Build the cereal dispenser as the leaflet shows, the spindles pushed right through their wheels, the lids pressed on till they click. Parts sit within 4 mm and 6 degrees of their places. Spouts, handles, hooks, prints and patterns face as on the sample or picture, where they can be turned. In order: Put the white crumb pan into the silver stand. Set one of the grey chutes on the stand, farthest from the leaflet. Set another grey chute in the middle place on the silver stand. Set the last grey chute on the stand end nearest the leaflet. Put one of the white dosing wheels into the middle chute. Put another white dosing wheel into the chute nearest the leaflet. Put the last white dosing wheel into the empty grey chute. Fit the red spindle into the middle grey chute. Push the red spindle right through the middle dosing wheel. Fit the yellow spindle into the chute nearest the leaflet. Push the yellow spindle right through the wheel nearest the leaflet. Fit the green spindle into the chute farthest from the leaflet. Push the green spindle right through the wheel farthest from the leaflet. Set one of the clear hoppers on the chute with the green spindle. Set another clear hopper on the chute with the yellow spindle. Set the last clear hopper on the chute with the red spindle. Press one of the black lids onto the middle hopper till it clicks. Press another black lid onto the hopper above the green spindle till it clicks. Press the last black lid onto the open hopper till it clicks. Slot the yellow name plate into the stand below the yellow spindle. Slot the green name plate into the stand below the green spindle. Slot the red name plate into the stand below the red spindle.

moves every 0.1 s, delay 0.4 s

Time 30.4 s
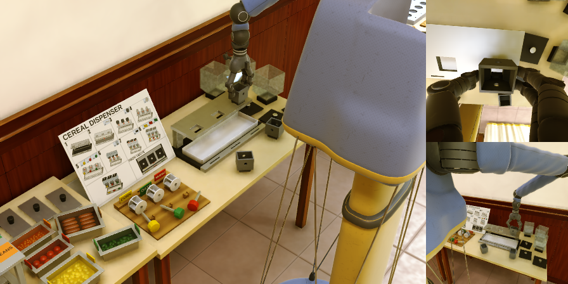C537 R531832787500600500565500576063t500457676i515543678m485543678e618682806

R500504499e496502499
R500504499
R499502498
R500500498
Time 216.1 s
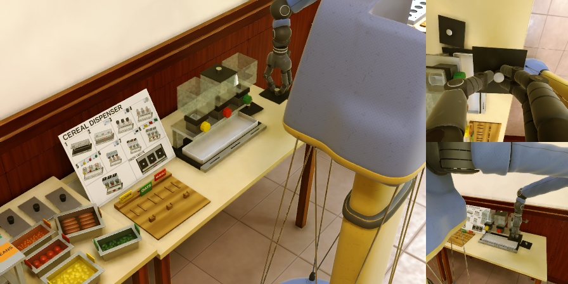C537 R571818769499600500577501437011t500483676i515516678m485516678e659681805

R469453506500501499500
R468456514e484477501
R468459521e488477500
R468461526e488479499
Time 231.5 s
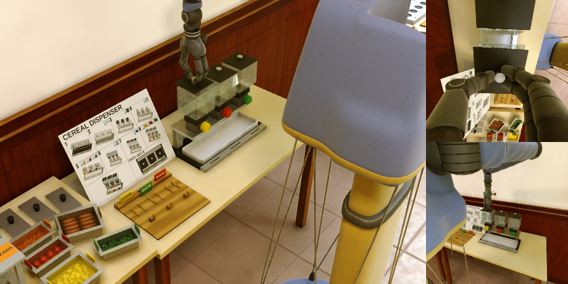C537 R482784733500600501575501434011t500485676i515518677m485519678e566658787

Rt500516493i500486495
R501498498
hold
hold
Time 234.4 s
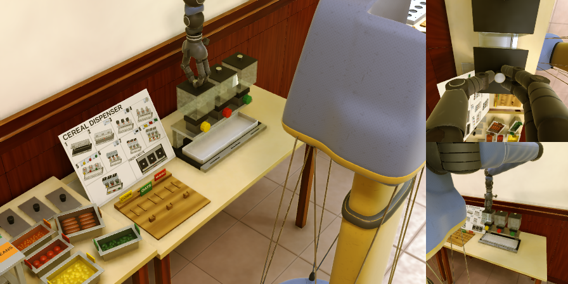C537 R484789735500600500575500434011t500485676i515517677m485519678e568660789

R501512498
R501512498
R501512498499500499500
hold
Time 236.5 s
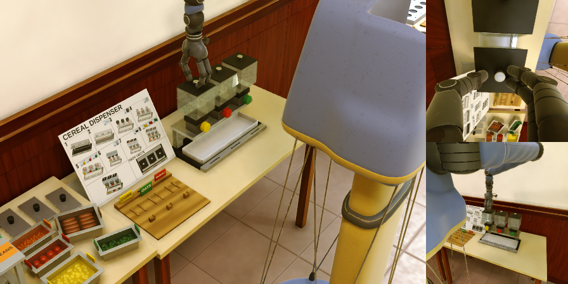C537 R484788735500600499575500434038t500470676i515530678m485530678e568660789

R500488498t500504500i500495500m500495500
R498476497
R493471491500500501500t500504500i500495500m500495500e499483497
R488477483t500501500m500498500
R481491474499500500500t500507498i500494498m500494498
R474505468499500501500t500502500i500498500m500498500
R471519464499500501500t500507498i500494498m500494498
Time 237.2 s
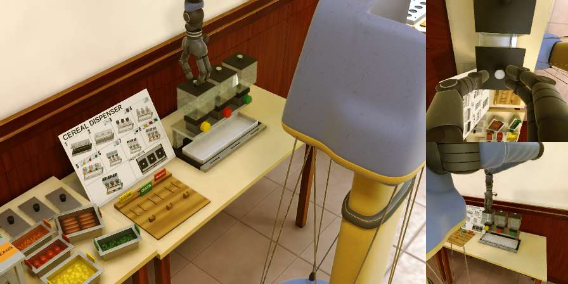C537 R484784735500600499575500434032t500472676i515527678m485526678e569658789

R471524464499501501500t500498501i500502501m500502501e466521480
R473529464499501502500t500498501e468524480
R473531464499500502500i500503501m500503501e469527479
R474533465498500502500e471530479
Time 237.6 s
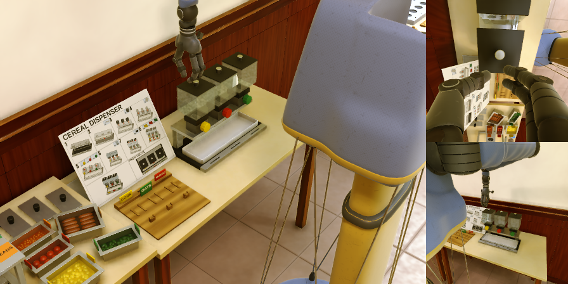C537 R476780725499600498575500434022t500477675i515522677m485522677e561656784

R474534467498500502500e473531478
R475534468499501503500e475530478
R476535468499501503500e476531477
R475535467e477533475
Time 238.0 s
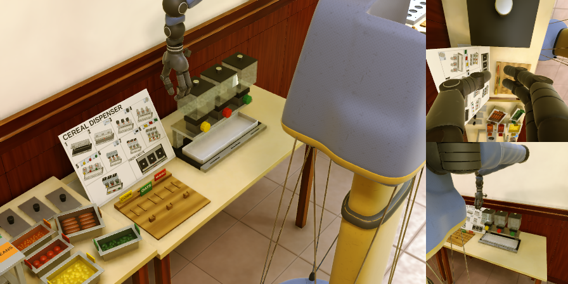C537 R464792711497600496575500434024t500476676i515523678m485523678e546665775

R475536467498500502500e477531473
R475536468498500503500e479531473
R475536468
R475536467499501503500
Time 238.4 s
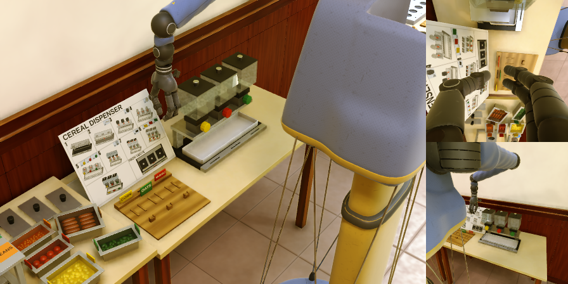C537 R455805699496600495574500433025t500476676i515523678m485523678e535677764

R475534468499501503500
R476535469498501502500
R475536468
R475536469499500502500
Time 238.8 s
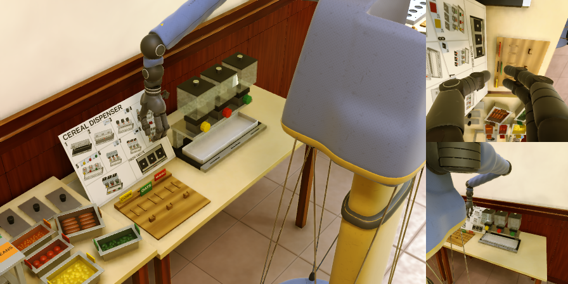C537 R443822684493599492574499433025t500476676i515523678m485523678e525690752

R475536468499500503500
R476536469499501503500e486529457
R477535471
R482532477500500502500
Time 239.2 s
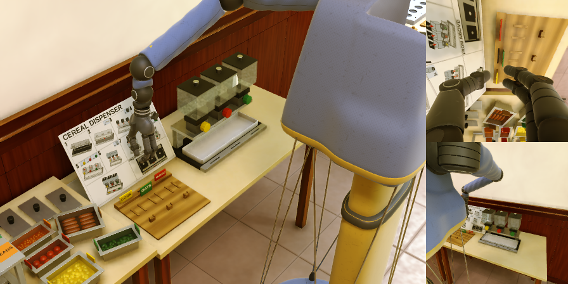C537 R432837671492599489573499432025t500476676i515523678m485523678e518703737

R489526485500500502500
R495515494
hold
R501499500
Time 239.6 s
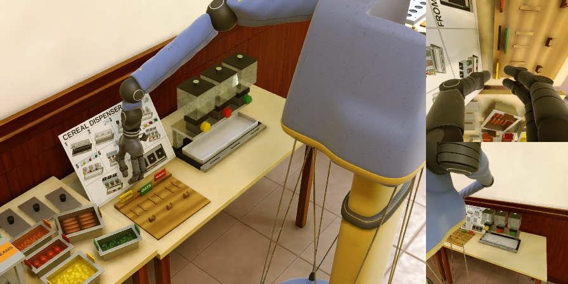C537 R422853658490599488573499432025t500476676i515523678m485523678e512715719

hold
hold
hold
hold
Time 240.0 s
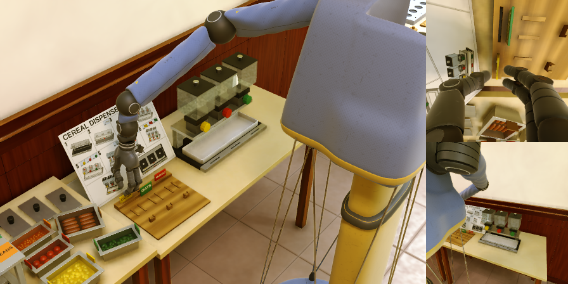C537 R418860654489599488573500432025t500476676i515523678m485523678e511721711

hold
R501498500
hold
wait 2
R501507498t500504500i500495500m500495500
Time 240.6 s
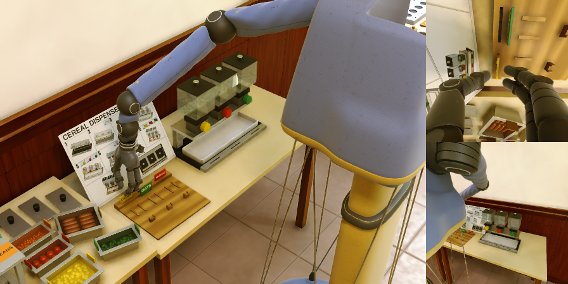C537 R418860654488599488573500432025t500476676i515523678m485523678e511721712

R502516497
R502520498t500505500i500495500m500495500
R501517499t500504500i500495500m500495500
R501512500t500504500i500495500m500495500
R501506500500500501500t500504500i500495500m500495500
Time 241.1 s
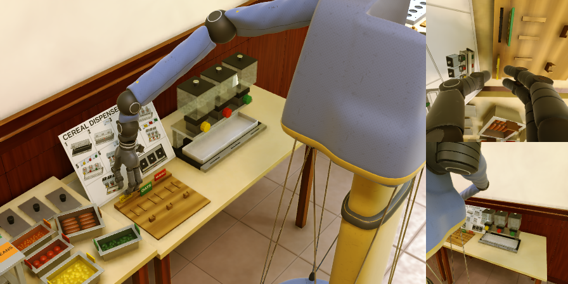C537 R418861654488599488573500432024t500476676i515523678m485523678e511721711

Rt500504500i500495500m500495500
Rt500504500i500495500m500495500
Rt500504500i500495500m500495500
Rt500504500i500495500m500495500
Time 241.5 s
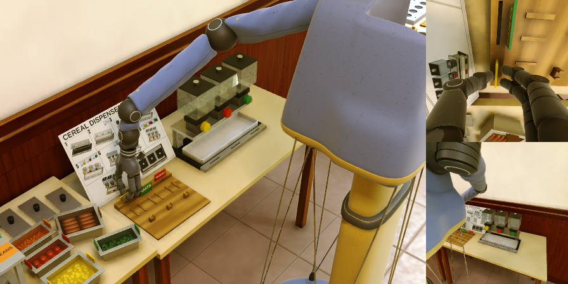C537 R419868654489599488573500432013t500481676i515517678m485517678e512726707

Rt500501499i500499499m500499499
Rt500504498i500497498m500497498
Rt500507496i500495497m500495497
hold
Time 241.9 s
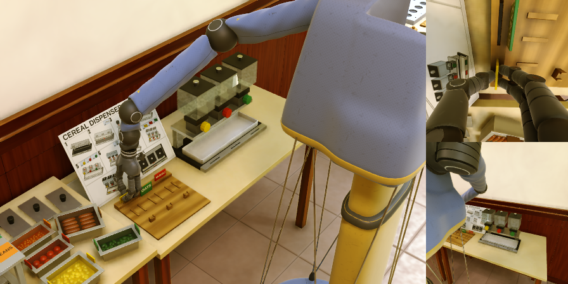C537 R419869654488598487573500432003t500486677i515511678m485511678e512727707

R501497499t500507497
R501489499i500495498
R502480500
R508468501501499502500
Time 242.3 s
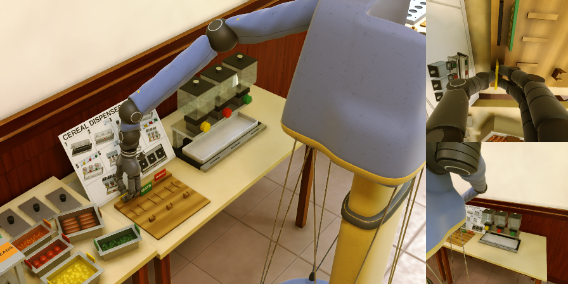C537 R419869654488598487573500432001t500487676i515510678m485510678e512727707

R517461502502499504500e503472536
R532465503503499505500
R545476505503499505500
R552488506503499505500
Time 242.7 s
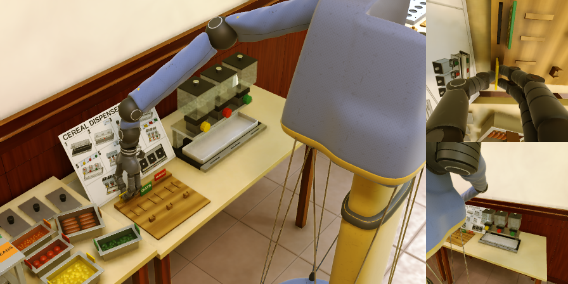C537 R419866654488598488573500432000t500487676i515510678m485510678e512725710

R553496507503499506500
R554502508503498506500
R555504511503498506500e524500535
R553503515503499506500e524499533
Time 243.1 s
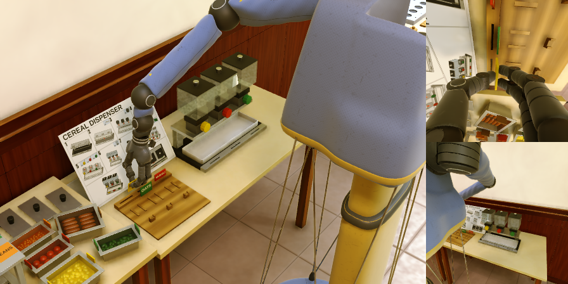C537 R428853655482598491574507433000t500487676i515510678m485510678e516714728

R552503518503499506500e526501533
R551504522503499505500e528501534
R548503524502499504500e529500533
R545503527502499503500e531499533
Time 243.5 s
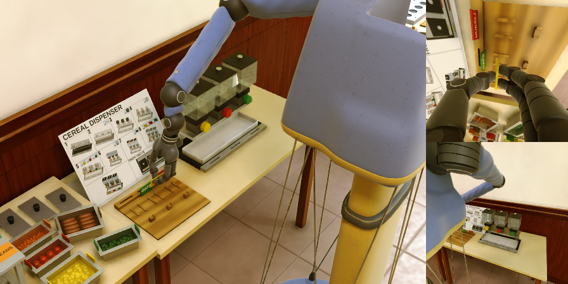C537 R450852659473596495574518435000t500487676i515510678m485510678e525713744

R544503531501499502500e534497534
R541503534e535494533
R539503536e537493533
R537502537e539492533
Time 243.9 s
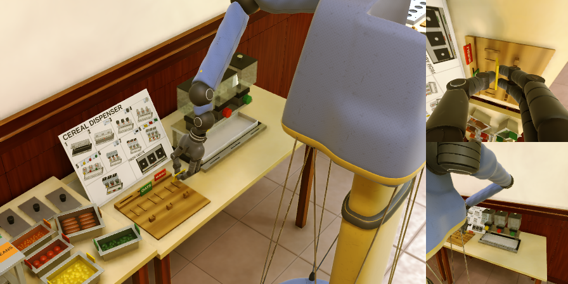C537 R473854669464593499572527437000t500487676i515510678m485510678e536713758

R535502539e541491532
R533502541e543490531
R532503543e544489529
R529503543e543488527
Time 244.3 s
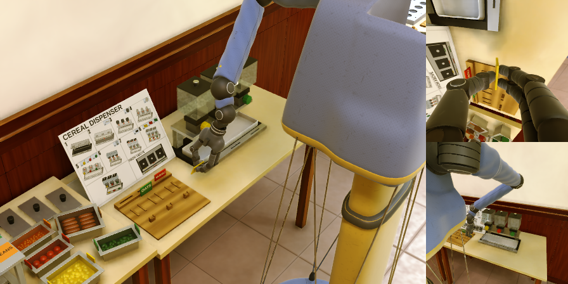C537 R491855684462592500572530438000t500487676i515510678m485510678e551711772

R524503540
R517506531e540503518
R507510520e537516512
R498514509e529526505
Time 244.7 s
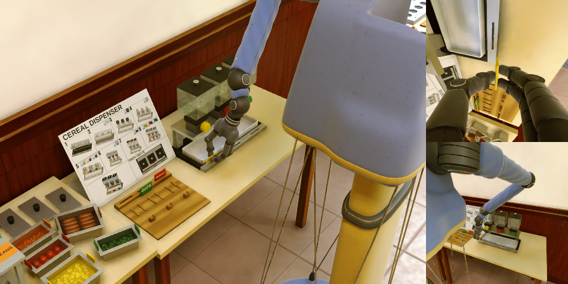C537 R503856699462593499573529438000t500487676i515510678m485510678e568707785

R491515502e519528499
R492510498e512523497
R496504498e513515500
R499501498e513512501
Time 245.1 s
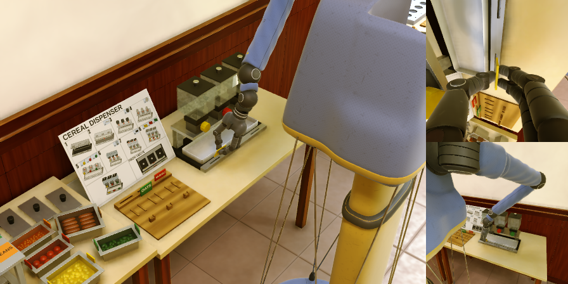C537 R512859715462593499573529438000t500487676i515510678m485510678e584707793

Re512510501
hold
hold
R499499499
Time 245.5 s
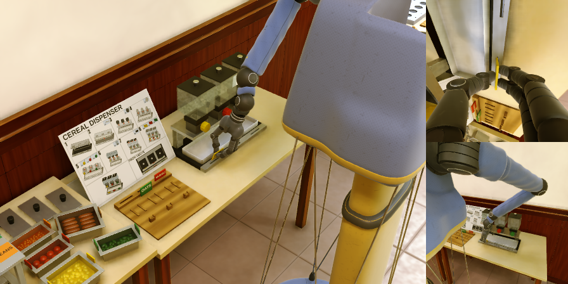C537 R510865716463593499573529438000t500487676i515510678m485510678e590716792

hold
R499499499
R499499499
hold
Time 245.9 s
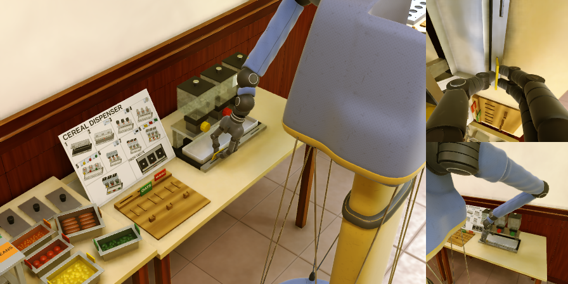C537 R509865716462593499573529438000t500487676i515510678m485510678e592719793

hold
R500499498
R498500498499500499500
R496502498497500497500
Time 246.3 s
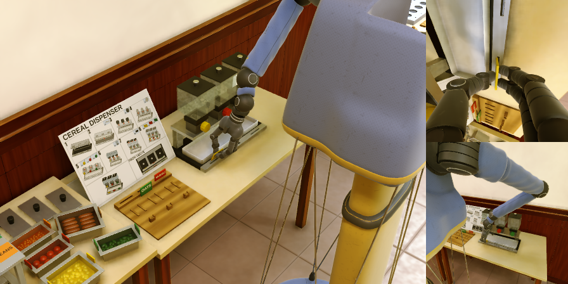C537 R509865716462593499573529438000t500487676i515510678m485510678e592719793

R496502498497500497500
R498502498
R500501498500499499500
R501501498
R501501498
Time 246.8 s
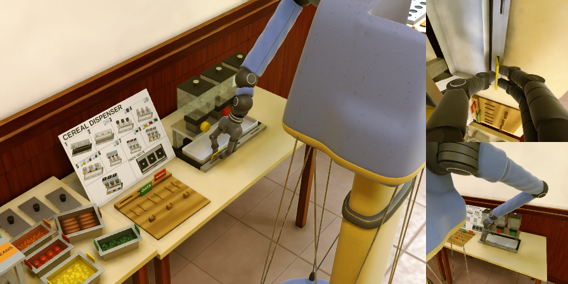C537 R508866716464593498573527437000t500487676i515510678m485510678e591719792

R502501498e508507500
R501501499e513511500
R500501501e514511500
R499502502e510509500
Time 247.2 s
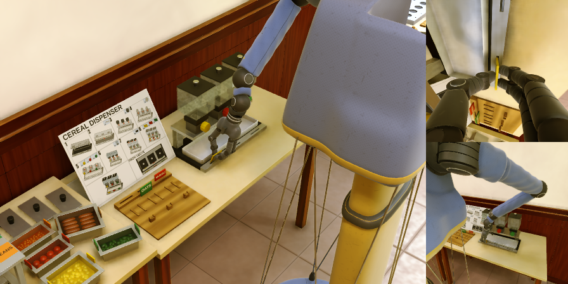C537 R508867716466594496574524437000t500487676i515510678m485510678e590719792

R497501502
R497502502
R495501502
R496502501
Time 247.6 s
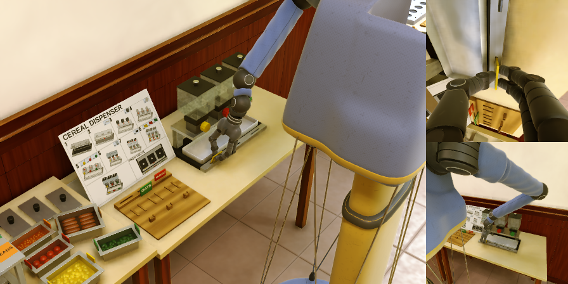C537 R508868716466594496574524437000t500487676i515510678m485510678e594723792

hold
hold
R500498500
hold
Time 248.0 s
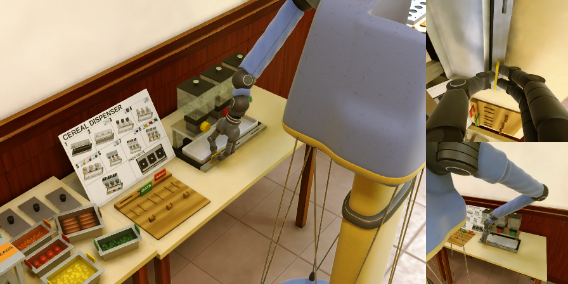C537 R507869717466594496574524437001t500487676i515511678m485510677e594724791

Rt500504499i500496499m500498500
R500497499t500501500i500499500m500499500
R501496499t500499500i500501500m500501500
R501495498t500498500i500503500m500503500
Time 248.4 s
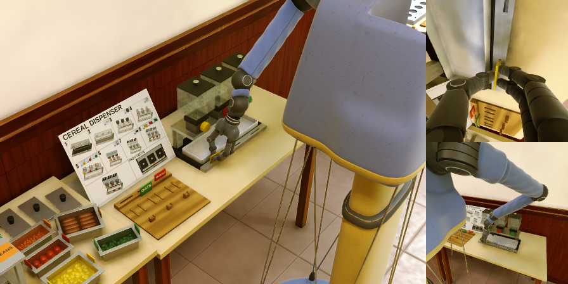C537 R506869717466594496574524437001t500487676i515511678m485509677e594724791

R501496498t500497499i500504499m500504499
R500496498i500503500m500503500
Ri500503500m500504500
Rt500499500
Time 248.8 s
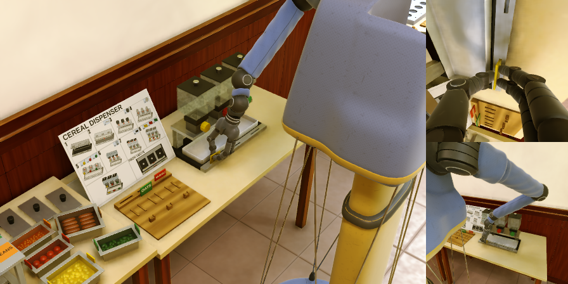C537 R506869718466594496574524437003t500485677i515512678m485510678e594724791

Rm500503501
hold
Rt500499501
hold
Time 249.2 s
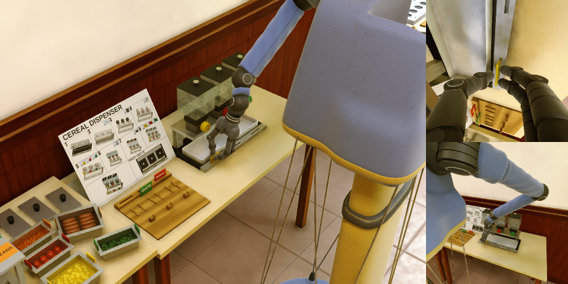C537 R507868717466594496574524437009t500483676i515515678m485513677e595723792

hold
R501498498
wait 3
R508489502t500494500i500507500m500507500
R516479504
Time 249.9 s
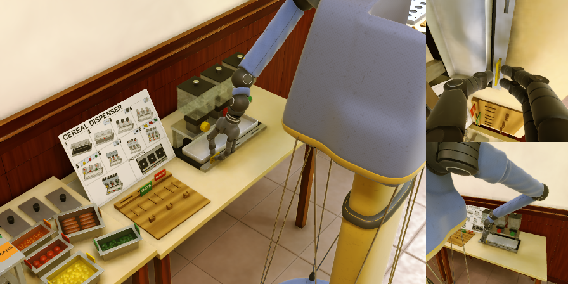C537 R507868717466594496574524437012t500481677i515517678m485516678e595723792

R523468505e524478514
R525462503e524475514
R515465493e511480509
R502473481e494489502
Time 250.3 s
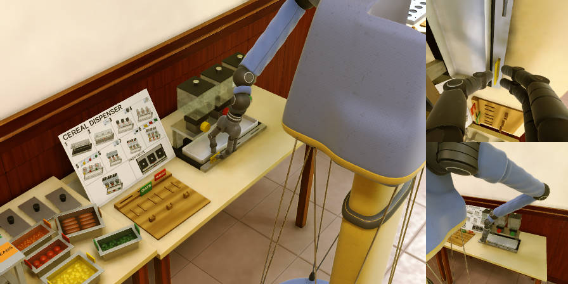C537 R509865718466594496574524437018t500479677i515519678m485519678e596722793

R485484468500500499500e471500492
R472492461500501498500e454506485
R465499457499501497500e444510478
R462501458499500496500e443510475
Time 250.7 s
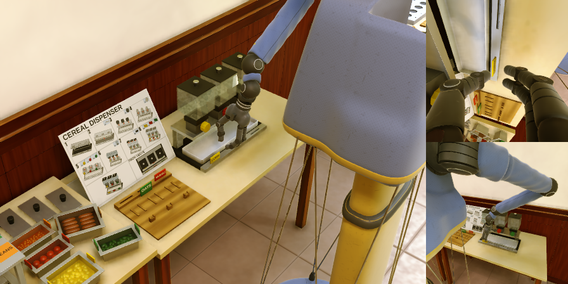C537 R517851717465594496574525437025t500476677i515523678m485523678e604714798

R460501460499500496500e445509472
R458501463499501496500e447508470
R455501465498501495500e449507468
R454502468498501495500e453506468
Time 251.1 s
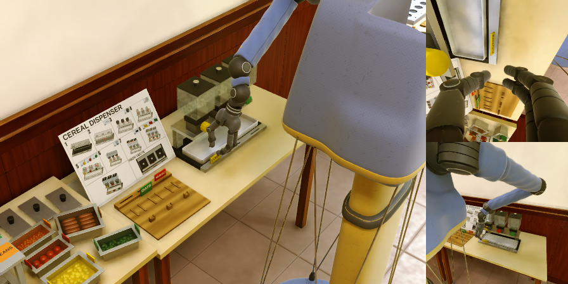C537 R505849702468595495574522436025t500476677i515523678m485523678e587715792

R451501470498500496500e455504466
R451502473498500496500e458503466
R449502476498501496500
R448502478499501496500
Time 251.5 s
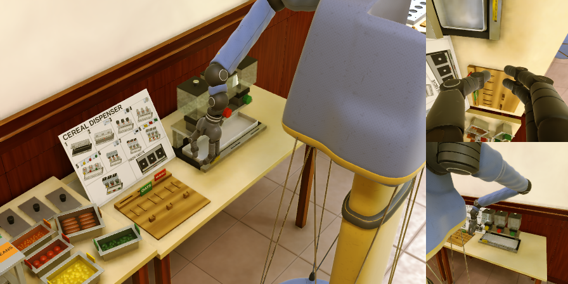C537 R487850686474596493575515435025t500476677i515523678m485523678e564719779

R447501480499501496500
R447502482499501496500
R448505485498501496500
R451508487499500497500
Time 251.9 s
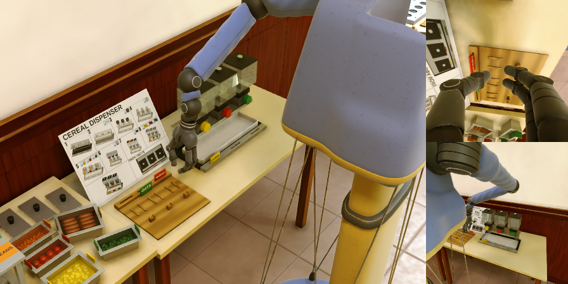C537 R467851676480598490575508434025t500476677i515523678m485523678e546721764

R464515491499500498500
R480520494
R493515498
hold
